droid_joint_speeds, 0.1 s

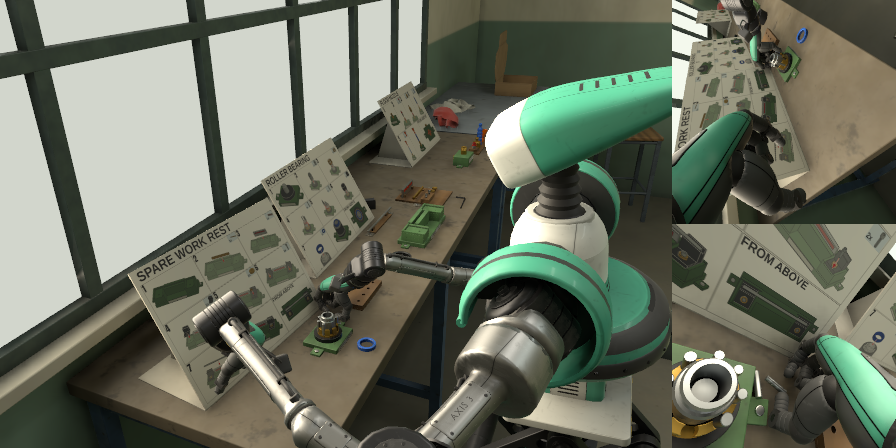R joints 26 22 -34 109 0 -89 53, 515 -134 -4, 4 0 -100, 96 -29 4, 10, tips 17 30 106, 18 65 108, 6 44 74, -10 40 66, -21 39 60. L joints 52 74 -41 107 103 -66 -73, 496 283 147, 42 6 -91, -2 100 6, 39, tips 15 -10 125, 15 -83 126, 6 -44 74, -10 -40 66, -22 -39 59. Torso joints 274. Base. Camera -14 896 782, 40 -81 -42, -90 -43 -3

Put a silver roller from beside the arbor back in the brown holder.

[0.00, 0.00, 0.00, -0.01, 0.00, 0.01, 0.00, 0.96, 0.000, 0.000, 0.000, 0.000, 0.000, 0.000, 0.000, 0.000, 0.000, 0.000, 0.000, 0.000, 0.000, 0.000, 0.000, 0.01, -0.01, 0.00, -0.01, -0.01, -0.01, 0.01, 0.60, 0.000, 0.000, 0.000, 0.000, 0.000, 0.000, 0.000, 0.000, 0.000, 0.000, 0.000, 0.000, 0.000, 0.000, 0.000, 0.000, 0.000, 0.000, 0.00]
